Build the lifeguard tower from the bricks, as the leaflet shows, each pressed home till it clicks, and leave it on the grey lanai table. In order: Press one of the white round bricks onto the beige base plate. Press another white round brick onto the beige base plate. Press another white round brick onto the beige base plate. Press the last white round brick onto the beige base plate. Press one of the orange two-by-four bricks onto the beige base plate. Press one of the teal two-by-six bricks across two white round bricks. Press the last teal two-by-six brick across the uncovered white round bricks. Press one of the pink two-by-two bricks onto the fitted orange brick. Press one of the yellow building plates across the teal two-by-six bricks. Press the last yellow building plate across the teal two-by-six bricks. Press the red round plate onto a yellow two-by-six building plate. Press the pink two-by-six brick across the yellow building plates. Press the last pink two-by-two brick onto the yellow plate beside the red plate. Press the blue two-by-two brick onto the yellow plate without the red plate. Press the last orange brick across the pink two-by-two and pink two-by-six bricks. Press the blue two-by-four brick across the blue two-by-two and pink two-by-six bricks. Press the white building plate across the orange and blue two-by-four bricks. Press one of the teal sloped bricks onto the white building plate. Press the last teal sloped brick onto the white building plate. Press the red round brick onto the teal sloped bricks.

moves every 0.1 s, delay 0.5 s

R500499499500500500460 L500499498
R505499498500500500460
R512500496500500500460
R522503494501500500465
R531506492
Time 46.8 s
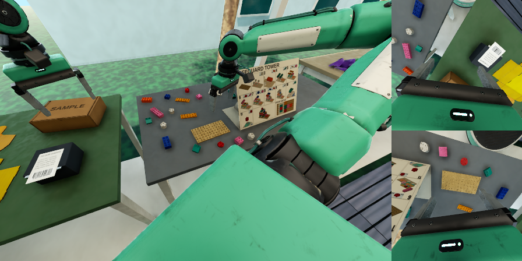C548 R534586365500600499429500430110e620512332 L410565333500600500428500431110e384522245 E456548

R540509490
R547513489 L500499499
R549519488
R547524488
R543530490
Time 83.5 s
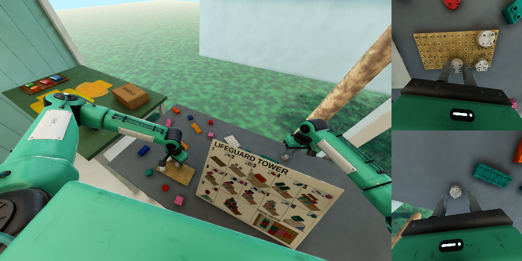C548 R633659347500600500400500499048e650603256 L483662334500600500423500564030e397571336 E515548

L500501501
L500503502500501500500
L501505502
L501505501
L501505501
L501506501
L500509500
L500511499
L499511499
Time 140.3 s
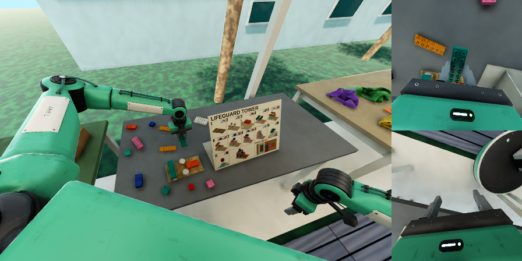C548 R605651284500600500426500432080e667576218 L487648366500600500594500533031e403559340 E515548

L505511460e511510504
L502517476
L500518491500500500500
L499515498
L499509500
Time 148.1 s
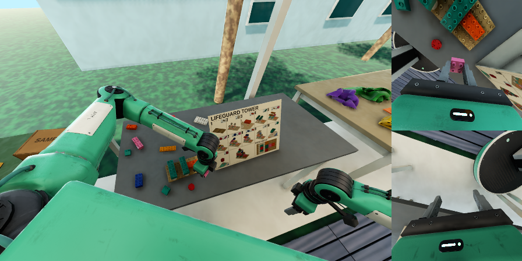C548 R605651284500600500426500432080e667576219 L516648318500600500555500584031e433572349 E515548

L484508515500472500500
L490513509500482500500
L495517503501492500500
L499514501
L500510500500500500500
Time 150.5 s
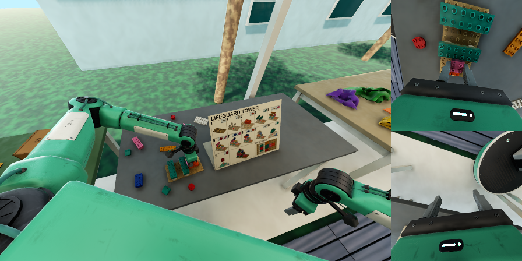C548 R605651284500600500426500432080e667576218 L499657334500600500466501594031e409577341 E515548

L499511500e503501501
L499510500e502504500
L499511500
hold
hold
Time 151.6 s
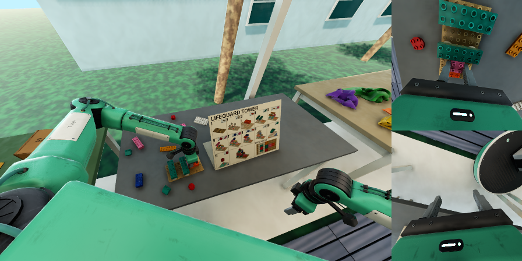C548 R605651285500600500426500432080e667576220 L499659334500600500466500594031e410578342 E515548

L499490500
L497482501
L489476507500502500500
L479474516500505500500
L465481527500507500500e468479487
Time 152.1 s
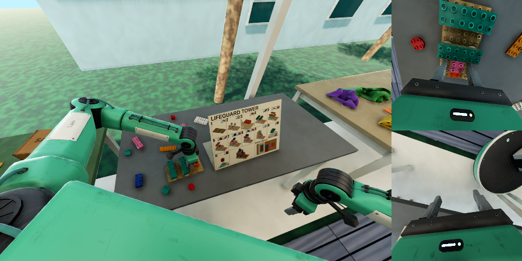C548 R605651284500600500426500432080e667576219 L499659333500600500466500594049e410578341 E515548

L455491536500509500500
L451500539500510500500
L451506538500510500500
L458512533501509500500
L467518526501507500500
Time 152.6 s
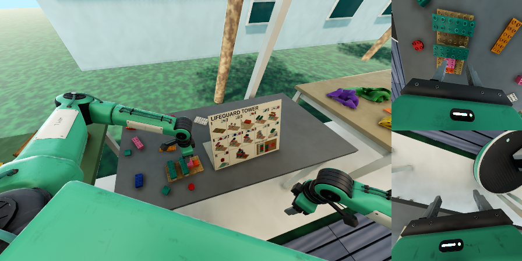C548 R605651284500600500426500432080e667576219 L492649339500600500471500596049e404572340 E515548

L480520515500504500500e496504496
L491518506500502500500e502503501
L498512501
L500506500
hold
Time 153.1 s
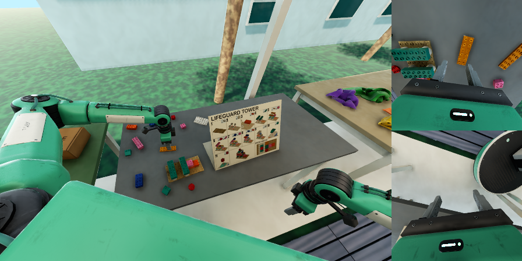C548 R605651284500600500426500432080e668576219 L468652358500600500488500599049e386568329 E515548

L500500499
hold
hold
hold
hold
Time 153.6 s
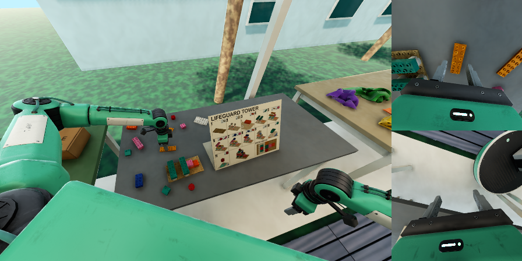C548 R605651284500600500426500432080e667576218 L464659361500600500491500600049e385569327 E515548

hold
hold
L500499499
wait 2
L500507500
L499515500
L499516500
L500513500501500500500
L500509499
L500506499
L499503499
L499502499
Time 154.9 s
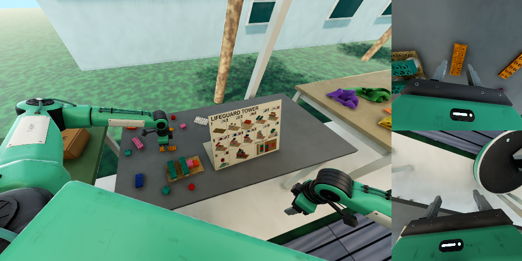C548 R605651284500600500426500432080e667576219 L465662361500600500491500600049e386571328 E515548

hold
hold
L500499500500500500460
L500499500500500500460
L500499499500500500460
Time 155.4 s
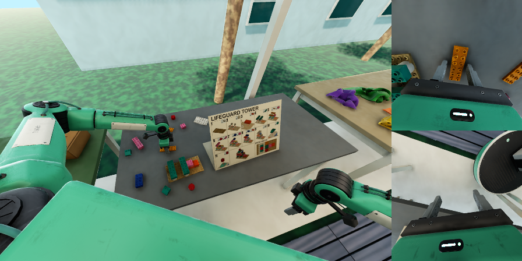C548 R605651284500600500426500432080e667576219 L465667361500600500491500600049e387573328 E515548

hold
hold
hold
L499492500
L499483499
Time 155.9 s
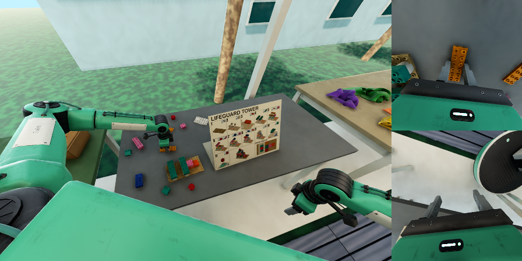C548 R605651284500600500426500432080e667576219 L465668362500600500491500600031e387574328 E515548

L501472496500499500500
L504465492500498500500
L511465480500495500500e499486501
L518468468500492500500
L523476460500490500500
L524485457499489500500
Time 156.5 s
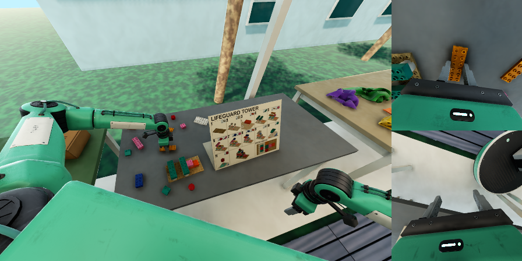C548 R605651284500600500426500432080e667576218 L464664361500600500491500600031e386572328 E515548

L522495460499490500500
L519504467500491500500
L511513479
L504517491500498500500
L500515498
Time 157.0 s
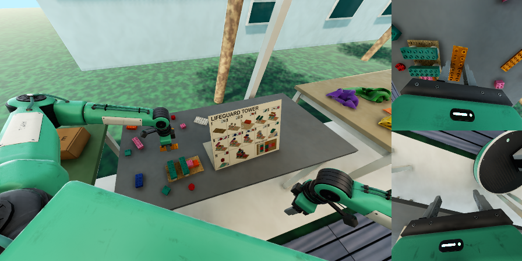C548 R605651284500600500426500432080e667576219 L472648349500600501479499598031e385567328 E515548

L499509500
L500504500
L500501499
hold
hold
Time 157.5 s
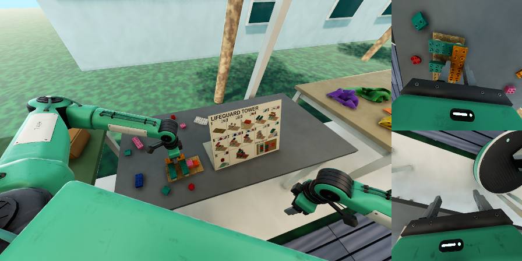C548 R605651284500600500426500432080e667576219 L480651335500600501466499594031e391571332 E515548

hold
hold
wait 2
L500500500
L501501500
L501502500e504498503
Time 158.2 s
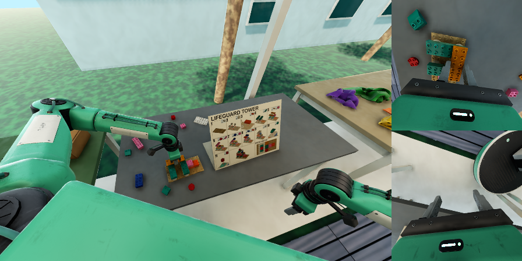C548 R605651284500600500426500432080e667576219 L480654335500600501466499594031e391573332 E515548

L501504500
L502505501
L502505501
L500507500
L499512499
L499516499
L499519499
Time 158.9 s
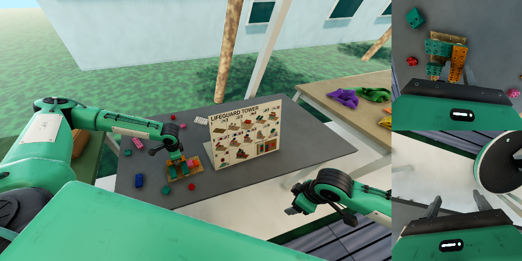C548 R605651284500600500426500432080e667576219 L481655335500600500466499594031e392572333 E515548

hold
L499517499
hold
hold
L499508499
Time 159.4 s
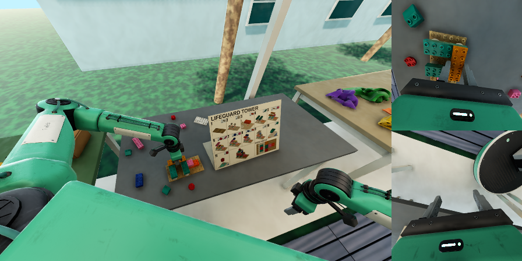C548 R605651285500600500426500432080e667576220 L482657336500600501466499594031e393574334 E515548

L499501499499500500517
L499500499
hold
L499497497
L499496498
L500490500
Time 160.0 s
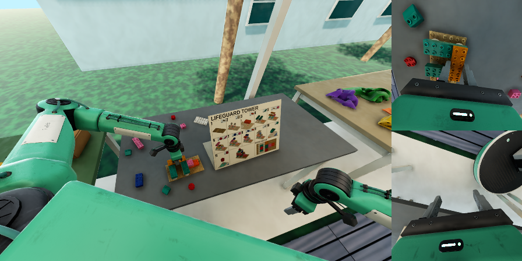C548 R605651285500600500426500432080e667576220 L482657336500600501466499594031e393574334 E515548

L499482502
L495477511500503500500
L490476524500507500500
L484481540500511500500e489484495
L480489552500513500500e492487496
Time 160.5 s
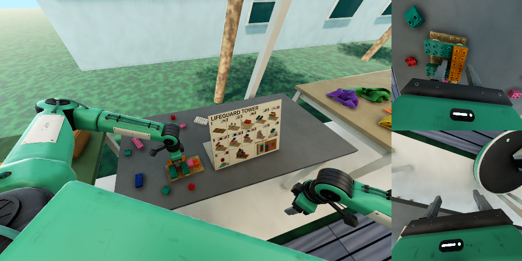C548 R605651284500600500426500432080e667576219 L481656335500600500466500594048e393574333 E515548

L478495558500513500500e496491498
L477499559500513499500e500496500
L478501558500513499500e504499503
L478504558501513500500e508500506
L478508558501514500500e513503509
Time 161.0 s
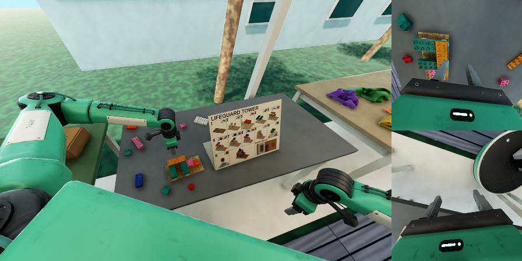C548 R605651284500600500426500432080e667576219 L476645349500600500478500598048e389567331 E515548

L479512555501513500500e518506512
L482517547501512500500
L486519537501510500500
L492521522501506500500
L497519510501503500500
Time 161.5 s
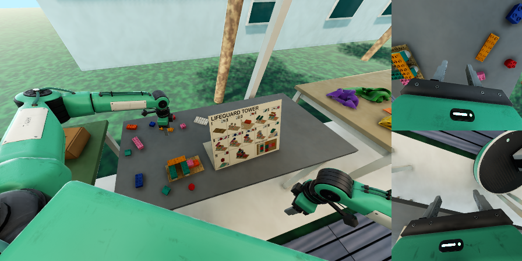C548 R605651284500600500426500432080e667576218 L464646382500600499503501600048e389564331 E515548

L499513502
L499506499
L500503498
hold
hold
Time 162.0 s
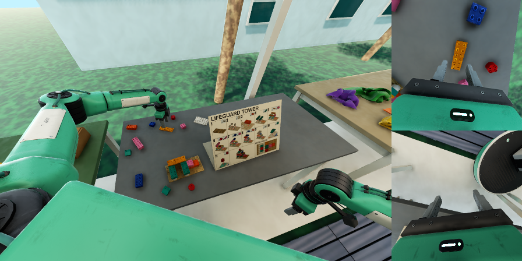C548 R605651284500600500426500432080e667576218 L456656402501600499521501598048e397569336 E515548

hold
L499507500500501500500
L498514500501502500500
L498516500
L499514500
L500510499
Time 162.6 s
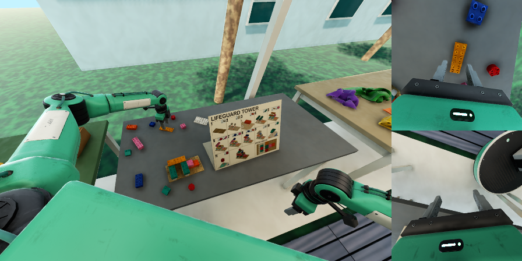C548 R605651284500600500426500432080e667576218 L456659402500600500521500598048e398571336 E515548

L499506499
L499504499
hold
L500500499
L500499499500500500460
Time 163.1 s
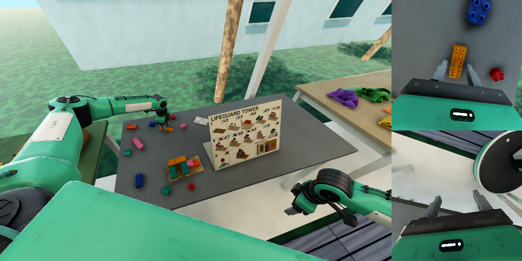C548 R605651284500600500426500432080e667576218 L456666402500600500523500597048e400575337 E515548

L500499499500500500460
L500499499500500500460
L500499499500500500490
L499499499500500500490
L499499499500500500490
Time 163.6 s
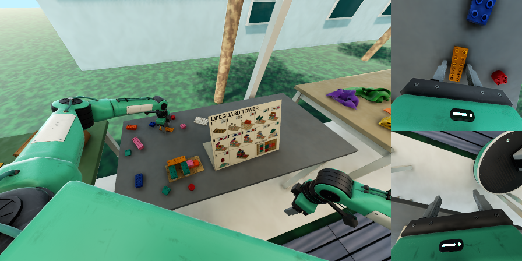C548 R605651284500600500426500432080e667576218 L456668402500600500523500597048e400576337 E515548

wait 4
L500491500e501494502
L500481499
L501470494500499500500
L504465486500497500500
L510466472500494500500
L515472457499491500500e485486492
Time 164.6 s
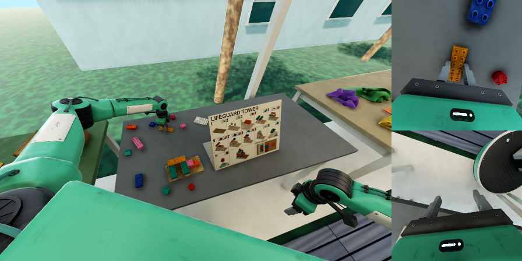C548 R605651284500600500426500432080e667576218 L456668402500600500523500597031e400576337 E515548

L517479449499490500500e486488492
L518484447500490500500
L519489445499490500500
L520490445499490500500
L520493444499490500500
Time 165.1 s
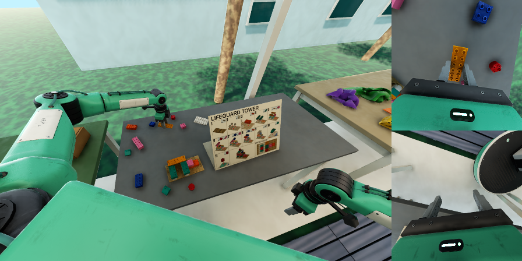C548 R605651284500600500426500432080e667576218 L458653396500600501518499598031e394568334 E515548

L519495444499489500500e502499501
L520497444499489500500
L520499444500490500500
L519502445500490500500
L519503446499490500500
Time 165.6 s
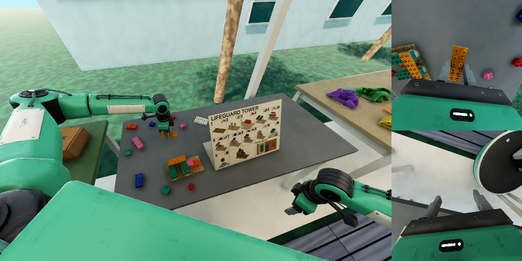C548 R605651284500600500426500432080e667576218 L468645368500600501499499600031e387564330 E515548

L517507452499490500500
L513511460500491500500e518513510
L508515475500494500500
L504518489
L500515497
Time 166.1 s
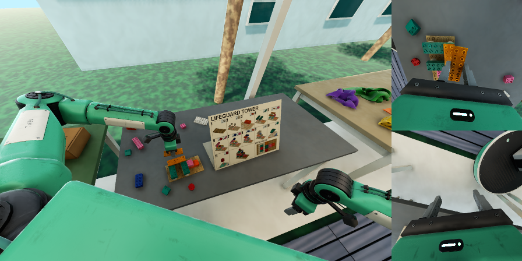C548 R605651284500600500426500432080e667576219 L479644338500600501479499598031e389567331 E515548

L499510499
L499505500
hold
hold
hold
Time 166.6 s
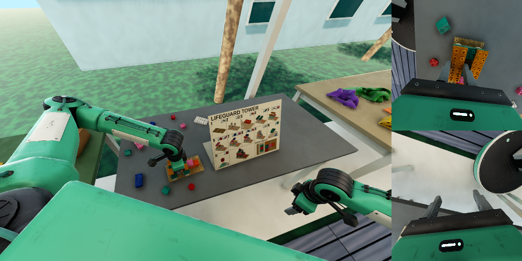C548 R605651284500600500426500432080e667576219 L486650320500600500467499594031e397574336 E515548

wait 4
L501501499500499500500
L503502499
L503503500
L502504501
L501505500
L501505500
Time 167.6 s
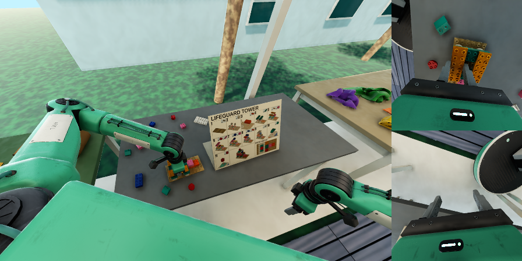C548 R605651284500600500426500432080e667576219 L486653320500600500467500594031e397575335 E515548

L501508500
L500513500
L499517499
L499518499
L499518499
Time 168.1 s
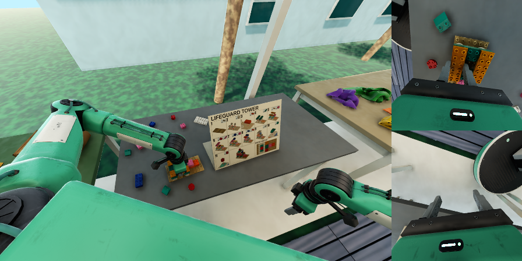C548 R605651284500600500426500432080e667576219 L487655321500600500466500594031e399577336 E515548

hold
hold
L499509499
L499502499499500500517
L499500499
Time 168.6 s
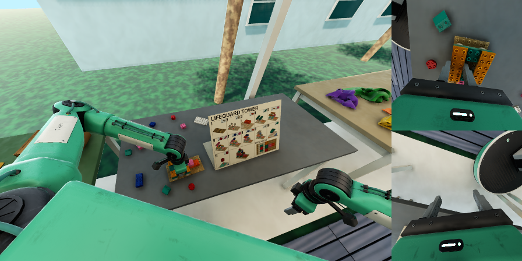C548 R605651285500600500426500432080e667576220 L488657321500600501466499594031e399578337 E515548

hold
hold
L500497499
L500491499
L500485499500499500500e501491502
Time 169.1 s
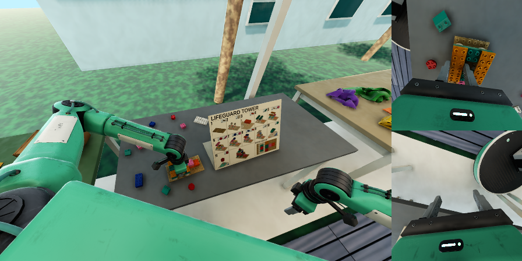C548 R605651285500600499426500432080e667576219 L487656321499600501466499594045e399578336 E515548

L505481493500496500500e505491505
L511482486500491500500e513496508
L520492477500486500500
L526503471500482500500
L525513472500483499500
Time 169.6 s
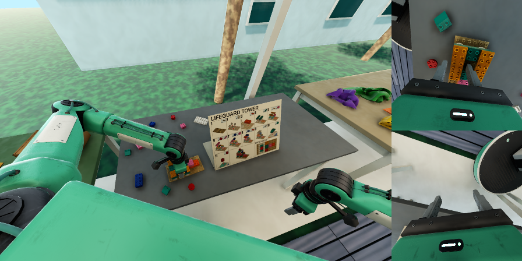C548 R605651284500600500426500432080e667576218 L488654320500600500466500594048e399577336 E515548

L518518478500487499500
L509519487500492500500
L503516495
L500511498
L500505499
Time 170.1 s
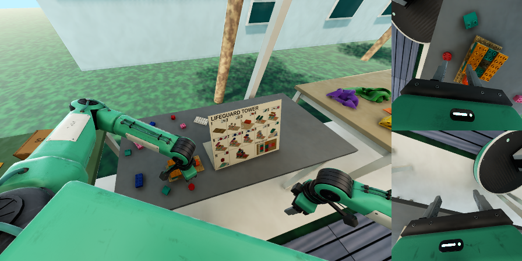C548 R605651284500600500426500432080e667576219 L497650310500600500445500583048e409579341 E515548

L499502500
hold
hold
hold
hold
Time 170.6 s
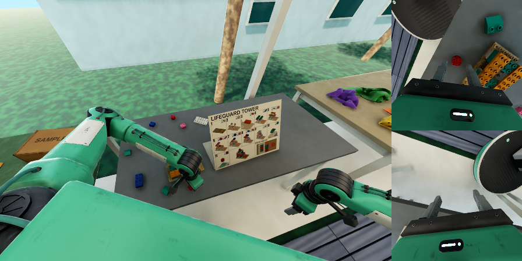C548 R605651284500600500426500432080e667576219 L501659305500600500437500577048e417589341 E515548

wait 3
L499508499500497500500
L500515500500495500500
L500515500
L500512499
L499509499
L499505500
L499503500
